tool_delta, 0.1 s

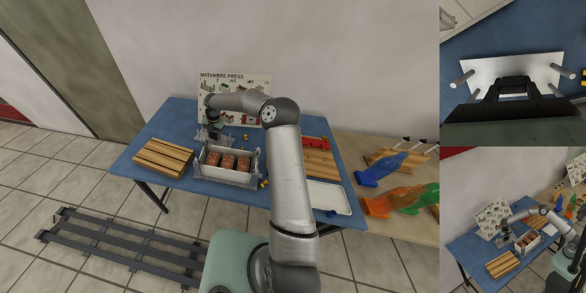R -32 600 590, 0 100 0, 90 0 -43, 50. Base. Head 12 50. Camera 1450, 0 76 65, 100 0 0

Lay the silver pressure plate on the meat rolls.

R500500494500500500490 B500500500
